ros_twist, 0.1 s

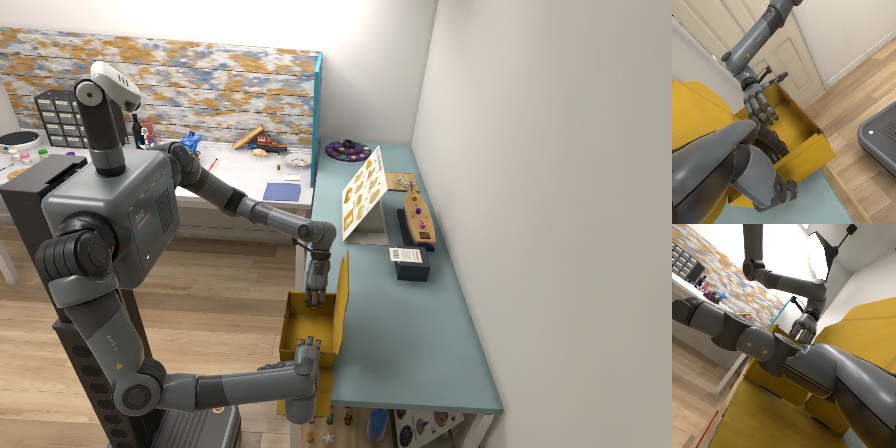R 509 -59 856, -1 57 -82, 6 82 57, 67, tips 123 1 31, 27 84 125, 6 85 125, -16 84 121. L 510 140 908, -2 5 -100, -3 100 5, 31, tips 17 -28 123, 26 -73 125, 6 -77 125, -15 -73 121. Base. Camera 576 -792 1838, -1 83 -56, 100 5 7

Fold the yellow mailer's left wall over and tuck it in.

right_twist: {linear: {x: 0.000, y: 0.000, z: 0.000}, angular: {x: 0.00, y: 0.00, z: 0.00}}
right_gripper: {position: 0.065}
right_thumb: {thumb_x: 0.000, thumb_y: 0.000, thumb_z: 0.000}
right_index: {index_x: 0.000, index_y: 0.000, index_z: 0.000}
right_middle: {middle_x: 0.000, middle_y: 0.000, middle_z: 0.000}
right_ring: {ring_x: 0.000, ring_y: 0.000, ring_z: 0.000}
left_twist: {linear: {x: 0.000, y: 0.000, z: 0.000}, angular: {x: 0.00, y: 0.00, z: 0.00}}
left_gripper: {position: 0.026}
left_thumb: {thumb_x: 0.001, thumb_y: -0.019, thumb_z: 0.003}
left_index: {index_x: -0.010, index_y: 0.008, index_z: -0.005}
left_middle: {middle_x: 0.000, middle_y: 0.000, middle_z: 0.000}
left_ring: {ring_x: 0.000, ring_y: 0.000, ring_z: 0.000}
cmd_vel: {linear: {x: 0.000, y: 0.000}, angular: {z: 0.00}}
